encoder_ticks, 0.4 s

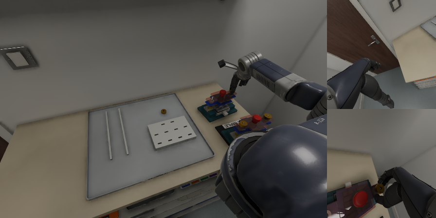R joints 89 90 -94 65 67 -57 43, 417 -704 128, -1 0 -100, 51 -86 0, 31, tips 15 23 124, 24 69 125, 7 70 125, -10 42 59, -22 41 53. L joints 94 90 -44 97 93 -99 4, 368 450 346, 0 0 -100, -100 0 0, 96, tips 15 12 123, 21 -106 124, 4 -106 125, -13 -107 122, -28 -104 102. Torso joints 596. Base. Head -34 44. Camera 100 -47 601, 59 -41 -70, -57 -83 0
3061,3072,974,2789,2813,1396,2542,31,15,23,124,24,69,125,7,70,125,-10,42,59,-22,41,53,3115,3067,1552,3154,3109,918,2097,96,15,12,123,21,-106,124,4,-106,125,-13,-107,122,-28,-104,102,596,0,0,2048,1657,2549

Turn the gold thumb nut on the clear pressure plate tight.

3084,3006,1095,2671,3086,1416,1862,32,15,24,125,24,70,125,7,70,125,-10,41,65,-22,40,58,3115,3066,1552,3155,3108,919,2098,96,15,12,123,21,-106,124,4,-106,125,-13,-107,122,-28,-104,102,597,0,0,2048,1657,2548
